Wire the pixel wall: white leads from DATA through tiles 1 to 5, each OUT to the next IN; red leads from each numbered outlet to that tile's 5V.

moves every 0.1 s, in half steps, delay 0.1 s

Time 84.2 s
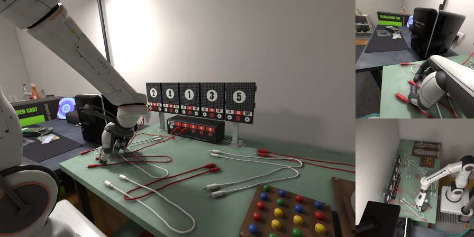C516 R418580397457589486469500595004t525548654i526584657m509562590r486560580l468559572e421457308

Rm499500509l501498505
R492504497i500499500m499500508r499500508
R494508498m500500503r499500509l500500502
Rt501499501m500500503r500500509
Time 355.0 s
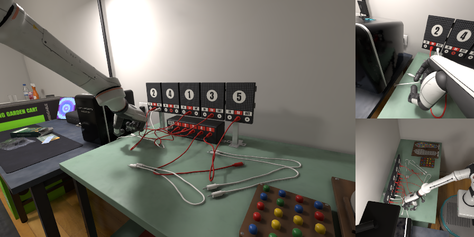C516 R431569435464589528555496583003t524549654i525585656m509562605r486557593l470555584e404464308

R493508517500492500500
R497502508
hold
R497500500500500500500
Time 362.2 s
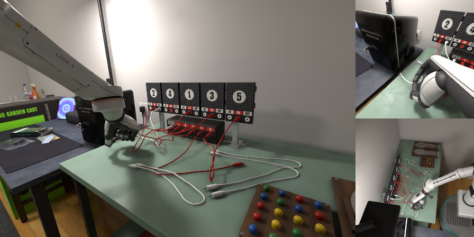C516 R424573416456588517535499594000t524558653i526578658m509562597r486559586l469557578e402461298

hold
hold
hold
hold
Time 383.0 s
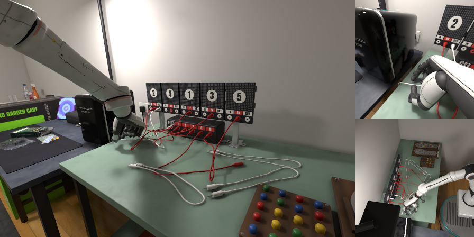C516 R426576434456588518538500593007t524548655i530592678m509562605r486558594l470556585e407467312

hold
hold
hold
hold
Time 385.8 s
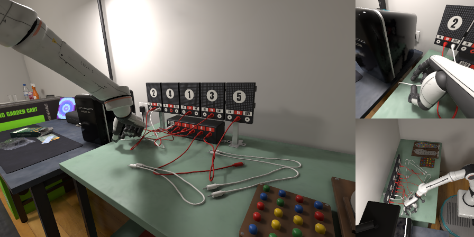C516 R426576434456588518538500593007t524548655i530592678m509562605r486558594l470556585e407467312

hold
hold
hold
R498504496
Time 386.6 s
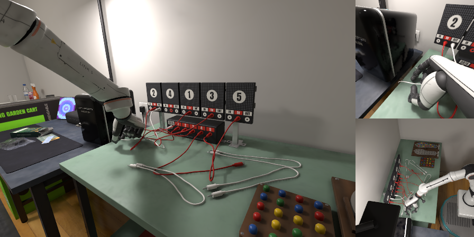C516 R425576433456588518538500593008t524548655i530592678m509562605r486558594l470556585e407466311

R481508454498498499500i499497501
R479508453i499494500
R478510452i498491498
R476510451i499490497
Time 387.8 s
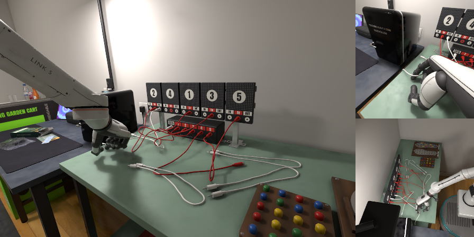C516 R416576408457588519538499593010t524548655i531596678m509562605r486558594l470556585e398459292

R493508500i497490500
Ri497487498
Ri497486496
Ri498493497
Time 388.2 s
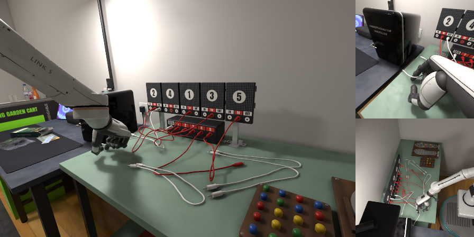C516 R416576408457588519538499593007t524549655i529591680m509562605r486558594l470556585e398459292

Ri499502499
R495508494i502509500
R497502488i504509500
R498498479i506511501
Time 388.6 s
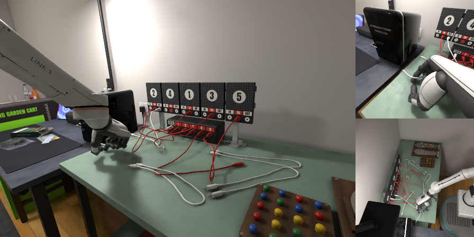C516 R416576407457588518537499593005t524548655i528587677m509562605r486558594l470556585e398459292

R499494467i504507501
R501494454498498499500i499499501
R501498447i497494500
R502502445500496500500i497492500
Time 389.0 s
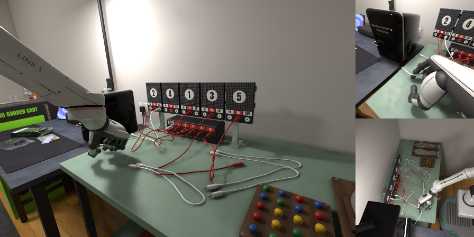C516 R416575402457588518537500593011t524548655i534600678m509562605r486558594l470556585e396458286

R504502446500494500500
R506502447
R510502448498496499500
R516504450497494500500
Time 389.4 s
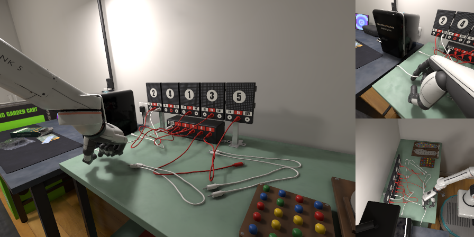C516 R418575389456588517535499594008t524548655i530593678m509562605r486558594l470556585e392457279

R519504452497494500500
R521504451498494499500
R519502452498494499500
R520502455500494500500
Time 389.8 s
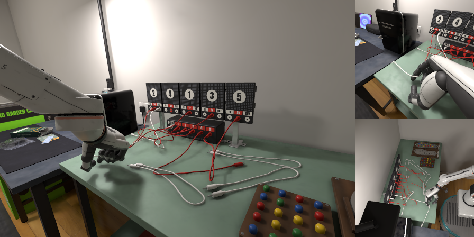C516 R422575379456588516532499595009t524548655i530594679m509562605r486558594l470556585e389457275

R521504461500494500500
R524504463497492500500
R524502466497494500500
R523502472498494499500
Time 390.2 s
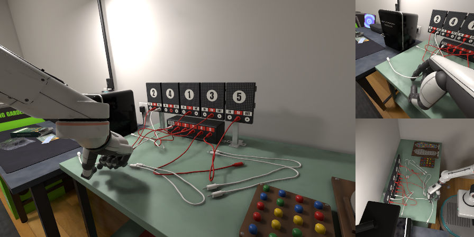C516 R428575368455588514527499596008t524548655i530592678m509562605r486558594l470556585e388457274

R518502478
R510502485
hold
hold
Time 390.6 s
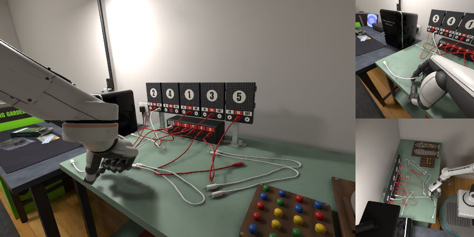C516 R432575363455588512525499597008t524548655i530592678m509562605r486558594l470556585e389457275

R499502502
R499502502500498500500
hold
hold
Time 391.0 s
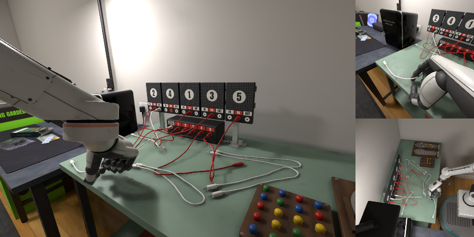C516 R432575362455588512524499597008t524548655i530592678m509562605r486558594l470556585e389457275

hold
hold
R499504502
hold
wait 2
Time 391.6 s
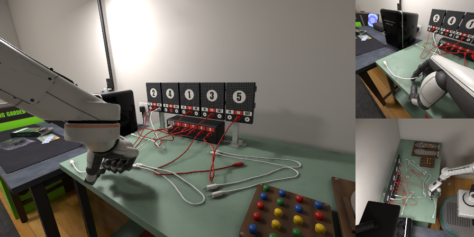C516 R432575363455588512524499597008t524548655i530592678m509562605r486558594l470556585e390457276

Rt508508506i501491500
Rt507516505i500489499
Rt506517504i500488498
Rt503519501i499486496
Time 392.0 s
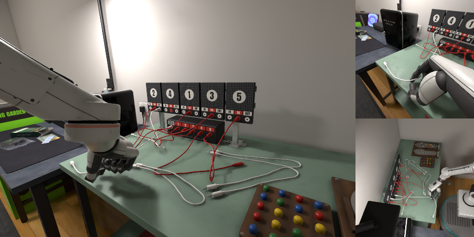C516 R432575363455588512524499597000t531559660i530584678m509562605r486558594l470556585e390457276

Rt501512503i499488497
Rt500504506
Rt500498509
Rt499495509
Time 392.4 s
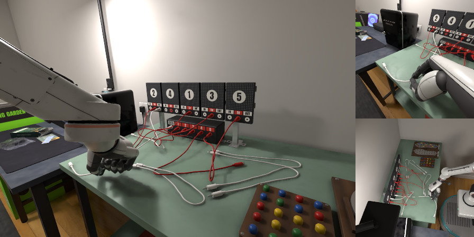C516 R432575363455588512524499597000t532573664i531585679m509562605r486558594l470556585e390457276

Rt499491509
Rt498485509i499486495
hold
hold
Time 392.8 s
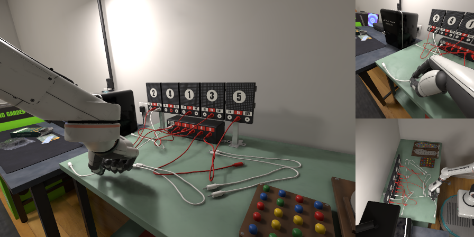C516 R432575363455588512524499597000t532577667i531587680m509562605r486558594l470556585e390457276

R505498503500504500500
R511492505500506500500
R519488508500510500500
R525486513498512499500
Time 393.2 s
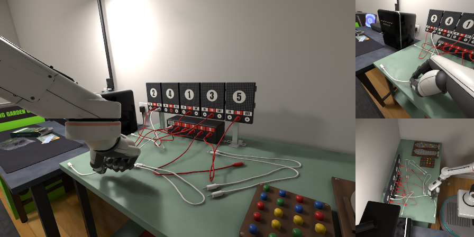C516 R434574363455588513526499596000t532575668i531587680m509562605r486558594l470556585e389457275

R533490519498512499500
R538494522500514500500
R541498525500514500500
R540498526501514498500
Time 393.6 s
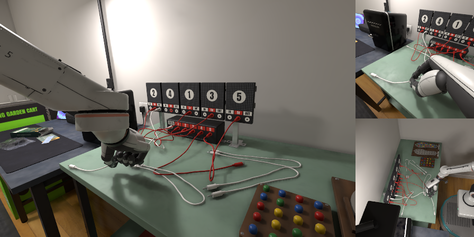C516 R442571368456588517537500593000t532575668i531586680m509562605r486558594l470556585e391457276

R541500529501514498500
R538502530501512498500
R539504531501512498500
R539506531501510498500
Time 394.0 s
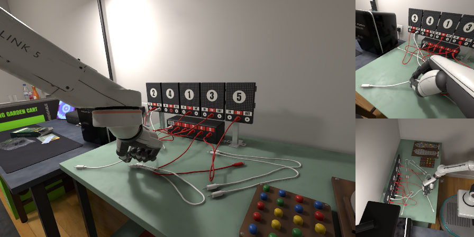C516 R450571373458588521544500590000t532575668i531586680m509562605r486558594l470556585e396457280

R539508531498510499500
R537508531498510499500
R529506525501508498500
R522504518501506498500
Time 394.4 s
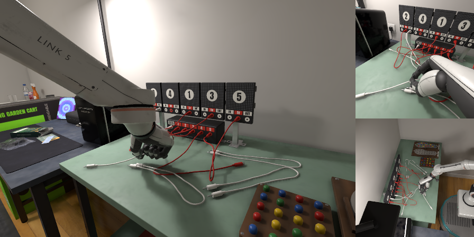C516 R460573381459588523551501586000t532575668i531586680m509562605r486558594l470556585e403458285

R509502509501504498500
hold
hold
hold
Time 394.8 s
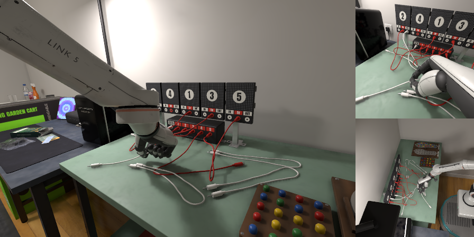C516 R462573382460588525553500585000t532575668i531586680m509562605r486558594l470556585e405459287

R504502501
R510504500
R518506498
R523508499
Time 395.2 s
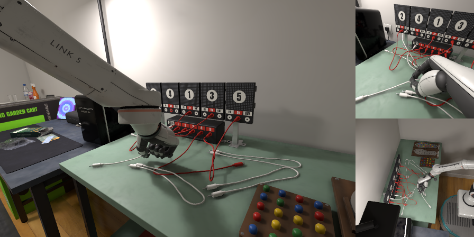C516 R464573382461588525553500585000t532575668i531586680m509562605r486558594l470556585e405459287

R526510499
R524508500
R518506498
R513504499
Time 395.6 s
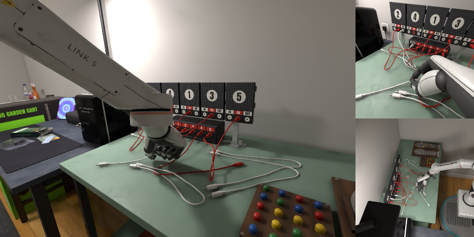C516 R470575382460588525553500585000t532575668i531586680m509562605r486558594l470556585e410460289

R506504499
hold
hold
hold
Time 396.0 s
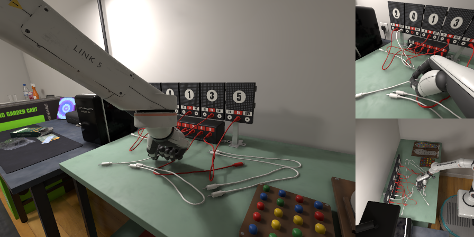C516 R472575382460588525553500585000t532575668i531586680m509562605r486558594l470556585e411461290

R497500500
hold
R497500500
R497500500
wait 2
Rt494461506i493515493
Rt492458498i492516478
Rt492464485i494515478
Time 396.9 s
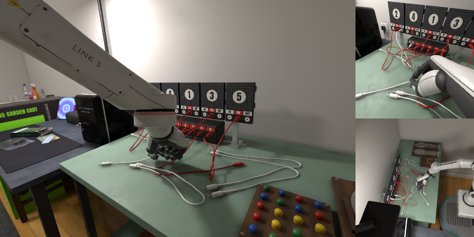C516 R471575382460588525553500585000t531569670i530586678m509562605r486558594l470556585e411461290

Ri498504485
Ri500494496
Rt500504497i501489500
Rt501511499i501488500
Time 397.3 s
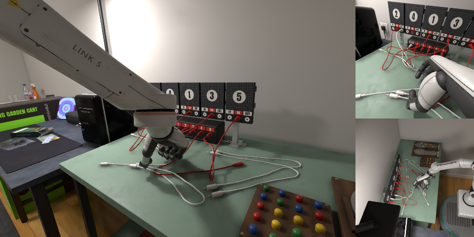C516 R471575382460588525553500585026t523533656i524598656m509562605r486558594l470556585e411461290

Rt501514500i501494500
Ri501494500
R497500500t500506500
R497494500t501502496i502489495m500500499r500500498l500500498
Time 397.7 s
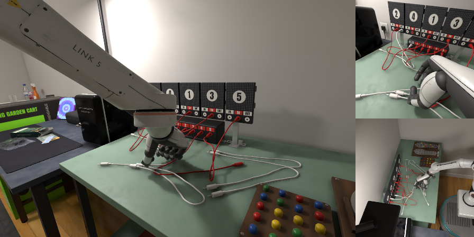C516 R471575382460588525553500585007t524546655i525588657m509562605r486558594l470556585e411461290

R494486501t500495499i500499499m500500501r500499500l501500500
R482484502500496500500t500500501
R467486506500492500500t500506499i500496499m500500499r500500499l501500499
R447494509502486501500t500502501i500501501m500500501r500500501l500500501
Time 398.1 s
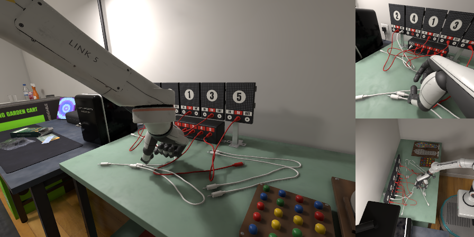C516 R470572382460588525552500585006t525546654i526583656m509562605r486557593l470555585e409460289

R433502511500480503500t500501500m500500501l500500501
R425506512500478503500i499504502m500500501r500500501l500500501
R425506512500480503500
R422506513500480503500
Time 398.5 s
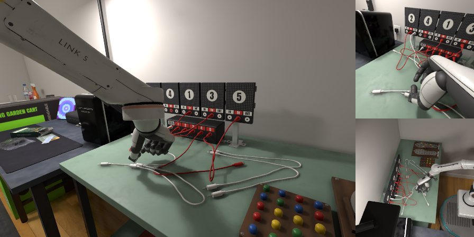C516 R457572384456588519541500591002t525549654i526584657m509562606r486557594l470555585e406459288

R429506513500480503500
R441504510500482503500
R457504506502488504500
R478502504
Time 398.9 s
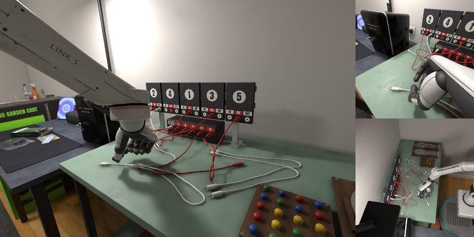C516 R442573386453587513527500596002t525549654i525584657m509562606r486557594l470555585e404459289

R492502501502498501500
hold
hold
hold
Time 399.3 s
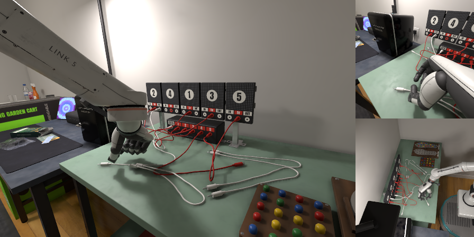C516 R439573386452587512524499597002t525549654i525584657m509562606r486557594l470555585e404459289

hold
R499502502
hold
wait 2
R487506498498494499500
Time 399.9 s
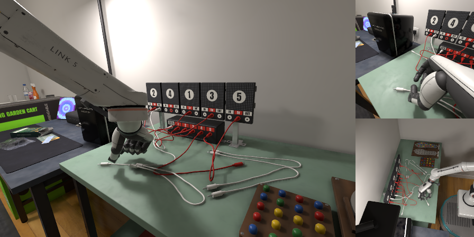C516 R439573387452587513524499597002t525549654i525584657m509562606r486557594l470555585e404459289

R474510499498488499500
R460514498500480500500
R451516497500476500500
R455520497500478500500
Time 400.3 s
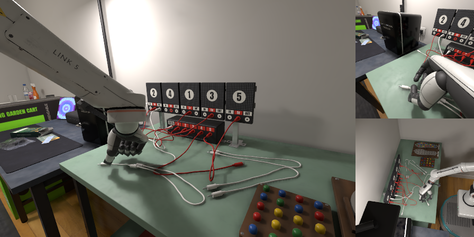C516 R433575386451587507513500599002t525549654i525584657m509562606r486557594l470555585e404459290

R465522497500484500500
R480526498499492502500
R488528499
R494524501
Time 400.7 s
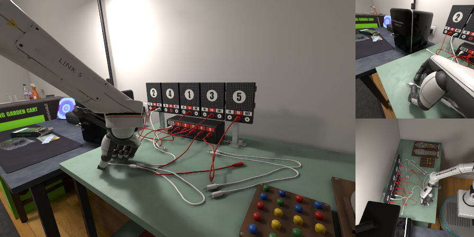C516 R427579385451587501503500600002t525549654i525584657m509562606r486557594l470555585e406460293

R497516500500500500500
Rt499499501
hold
R497512500500500500500i499502501
Rt498499501
Rt498502501i500499501
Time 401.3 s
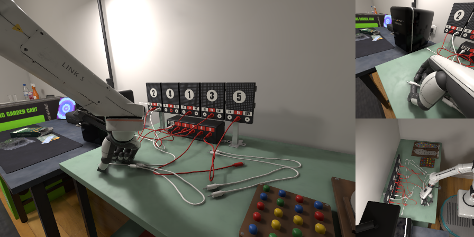C516 R427581385450587501503500600002t526549654i526583656m509562605r486557594l470555585e407461295

Rt498504501i500497501
Ri500496501
Rt498504501i500496501
Rt498499501i500496501
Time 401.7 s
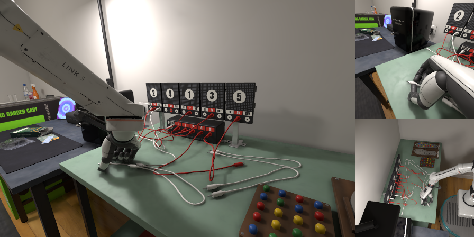C516 R427581385450587501503500600000t526551654i526581656m509562605r486557594l470555585e407461295

Rt498500499i500499499l500500499
Rt499503498i501497498m500500496r500501497l500501497
R495514497t499507497i501495497m500499495r500500496l501500496
Rm500500495r500500496l501501496
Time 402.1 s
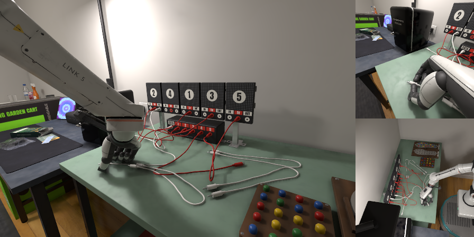C516 R427581385450587501503500600000t526552653i526579655m509562603r486557592l469556583e407461295

Ri501495498m500500495r500500496l501501496
Rm500500495r500500496l501501496
Rm500500496r500501496
Ri500495498m500500496r500501496l500501497
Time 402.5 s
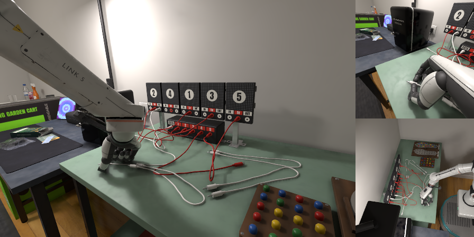C516 R427581385450587501503500600000t527553653i527579655m509561596r486557587l470557578e407461295

Rt499508498i501493498m500500496r499501496l500501497
Rt500512496i502489495m500501496r499501496l500501497
Rt500512495m500501497l500501497
Rt500513495i502488494m500502498r500502498
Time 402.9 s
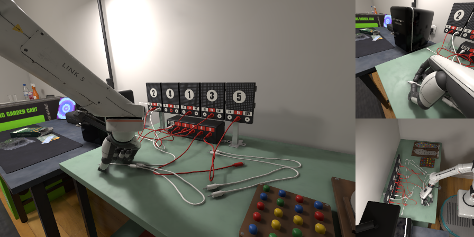C516 R427581385450587501503500600000t527553653i527579655m509562592r486558582l469558574e407461295

Rm500502498r500502498l500501498
hold
Rr499502498
hold
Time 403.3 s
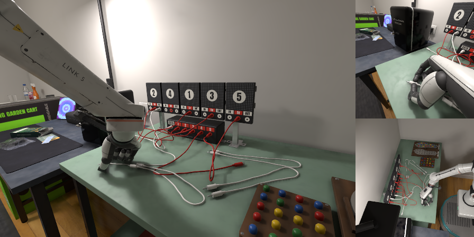C516 R427581385450587501503500600000t527553653i528579655m509564589r486560580l469560572e407461295

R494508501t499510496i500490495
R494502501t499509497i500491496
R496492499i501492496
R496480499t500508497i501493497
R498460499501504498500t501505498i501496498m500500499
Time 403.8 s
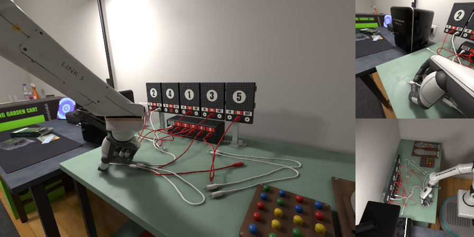C516 R427581385450587501503500600000t525553654i526579656m509564589r485561579l469560572e407461294

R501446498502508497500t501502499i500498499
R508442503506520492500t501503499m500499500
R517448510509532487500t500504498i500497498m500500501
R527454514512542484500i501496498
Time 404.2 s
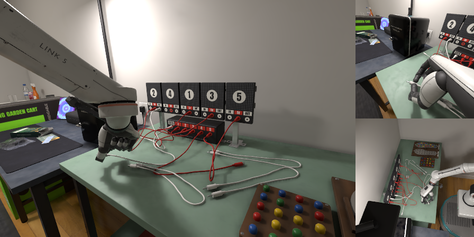C516 R427571385452588505508499600000t525553654i526579656m509564588r485561579l469560572e399458286

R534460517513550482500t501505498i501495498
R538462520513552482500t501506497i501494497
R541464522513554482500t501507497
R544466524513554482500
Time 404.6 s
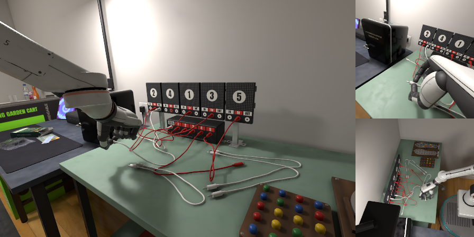C516 R436560390470591529543486589000t525553654i526579656m509564589r485561579l469560572e387457272

R546468525512552484500t501508497i501493497m500500499
R547470527509552487500
R546474528507552490500
R545474530504552491500
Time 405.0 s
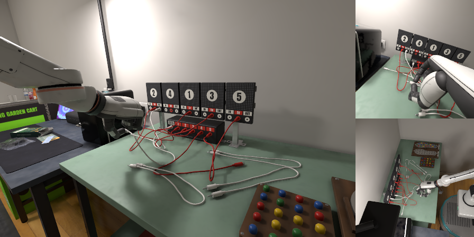C516 R448553396494590544572473565000t526553654i526579656m509564589r485561579l469560572e385458266

R544476531504554491500
R546482533503556492500
R547486534503556495500
R544490534502556497500
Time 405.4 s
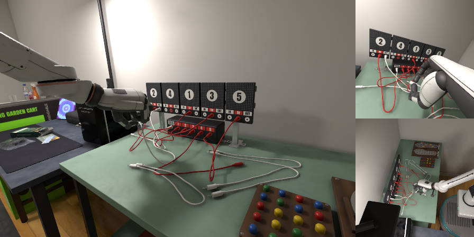C516 R458548401514588545588468536000t526553655i526579656m509564589r485561579l469560572e389457274

R543492533501558498500
R540496534503560500500
R539498531504558501500
R538502530507556500500
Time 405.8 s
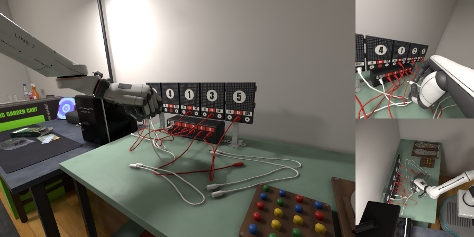C516 R471545408534587535594467490000t526553655i526579656m509564589r485561579l469560572e394459294

R535504530509556501500
R536510536508550503500
R537514544508540503500
R544520556506524502500
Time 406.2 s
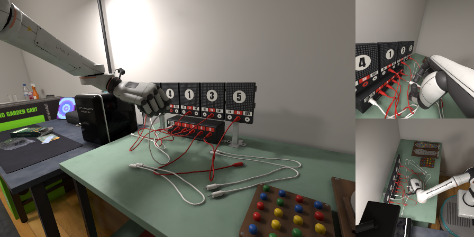C516 R478544413544586526585470456000t526553655i526579657m509564589r485561579l469560572e399467316

R546522563503512500500
R546524563
R540522558
R529516543
